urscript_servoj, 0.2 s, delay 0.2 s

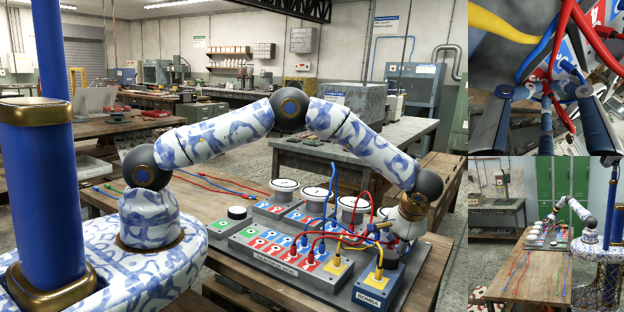R joints 48 59 -14 65 54 61 -103, 530 -437 919, 52 22 -82, 78 26 57, 15, tips 0 -15 144, 14 7 145, -13 8 145. Torso joints 570. Base. Camera -372 -609 1363, 74 62 -26, 64 -76 3
servoj([0.8435, 1.0368, -0.2372, 1.1324, 0.9440, 1.0656, -1.8043])
rq_move(228)
set_thumb([0.000, -0.015, 0.144])
set_index([0.014, 0.007, 0.145])
set_middle([-0.013, 0.008, 0.145])
set_torso([0.570])
set_base([0.000, 0.000, 0.0000])

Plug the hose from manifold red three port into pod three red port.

servoj([0.8198, 1.0168, -0.2670, 1.1163, 0.9056, 1.0877, -1.7417])
rq_move(192)
set_thumb([0.000, -0.024, 0.147])
set_index([0.022, 0.013, 0.147])
set_middle([-0.024, 0.013, 0.147])
set_base([0.000, 0.000, -0.0005])
